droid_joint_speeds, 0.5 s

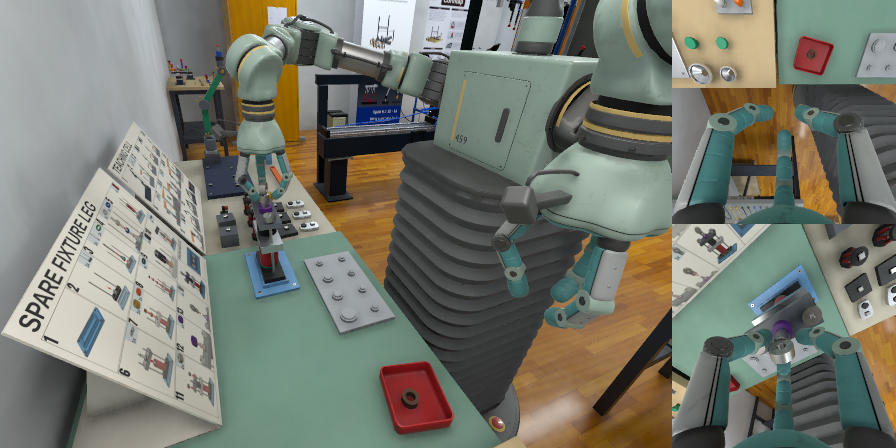R joints 105 28 -104 94 -108 99 7, 522 -129 214, 0 0 -100, -90 -44 0, 32, tips 0 -24 146, 21 12 146, -21 12 147. L joints 131 73 -112 127 -111 120 -48, 339 356 290, -1 0 -100, 49 -87 0, 29, tips 0 23 146, 20 -11 146, -20 -11 146. Torso joints 360. Base. Camera 630 490 505, -35 -79 -51, -92 38 4

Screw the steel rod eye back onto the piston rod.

[0.10, -0.02, -0.14, -0.02, 0.15, -0.12, -2.14, 0.78, 0.000, 0.000, 0.000, 0.000, 0.000, 0.000, 0.000, 0.000, 0.000, 0.00, 0.00, 0.00, 0.00, 0.00, 0.00, 0.00, 0.79, 0.000, 0.000, 0.000, 0.000, 0.000, 0.000, 0.000, 0.000, 0.000, 0.000, 0.000, 0.000, 0.000]
